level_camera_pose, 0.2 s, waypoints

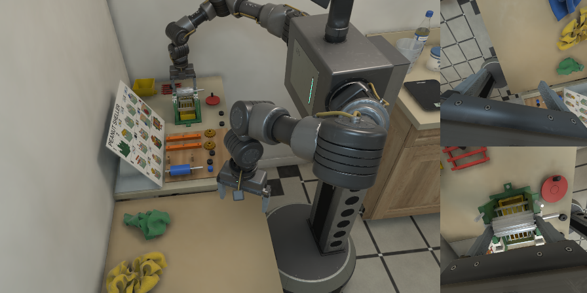R -225 936 1366, 0 100 0, 100 0 9, 90. L 22 745 545, -1 100 0, -92 0 40, 110. Base. Camera 1059, -4 70 71, 100 6 0
R444734591500600500600500509090 L505686386499600500408500540110 B500500500

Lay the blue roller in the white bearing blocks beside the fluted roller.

R444729591500600500600500509095
